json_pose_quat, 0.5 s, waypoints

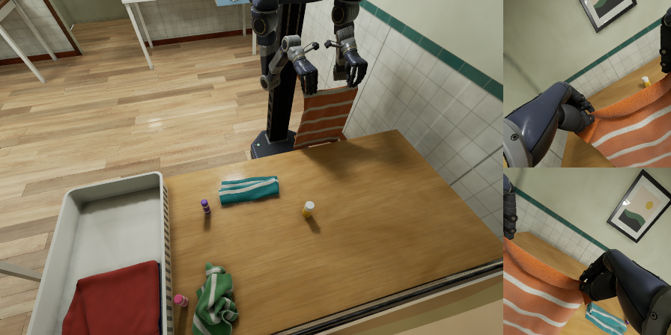R 452 -92 1138, 51 13 -85, 86 1 51, 1, tips 15 36 125, 22 51 126, 3 52 126, -13 47 122, -28 49 109. L 451 93 1139, 50 -12 -86, -86 -1 -51, 0, tips 15 -37 124, 22 -53 126, 1 -51 126, -12 -47 122, -28 -48 109. Base. Camera 1216 -566 1733, -58 14 -80, 25 97 -1
{"right": {"position": [0.452, -0.092, 1.138], "rotation": [0.143, 0.665, 0.696, 0.230], "gripper": 0.001, "thumb": [0.015, 0.036, 0.125], "index": [0.022, 0.051, 0.126], "middle": [0.003, 0.052, 0.126], "ring": [-0.013, 0.047, 0.122], "little": [-0.028, 0.049, 0.109]}, "left": {"position": [0.451, 0.093, 1.139], "rotation": [0.143, -0.672, 0.690, -0.228], "gripper": 0.000, "thumb": [0.015, -0.037, 0.124], "index": [0.022, -0.053, 0.126], "middle": [0.001, -0.051, 0.126], "ring": [-0.012, -0.047, 0.122], "little": [-0.028, -0.048, 0.109]}, "base": [0.000, 0.000, 0.000]}

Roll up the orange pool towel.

{"right": {"position": [0.451, -0.092, 1.080], "rotation": [0.148, 0.667, 0.692, 0.231], "gripper": 0.000, "thumb": [0.019, 0.068, 0.109], "index": [0.019, 0.030, 0.116], "middle": [0.005, 0.041, 0.120], "ring": [-0.013, 0.048, 0.122], "little": [-0.028, 0.050, 0.109]}, "left": {"position": [0.450, 0.093, 1.080], "rotation": [0.149, -0.670, 0.690, -0.230], "thumb": [0.019, -0.069, 0.109], "index": [0.019, -0.033, 0.117], "middle": [0.005, -0.039, 0.120], "little": [-0.028, -0.049, 0.109]}}
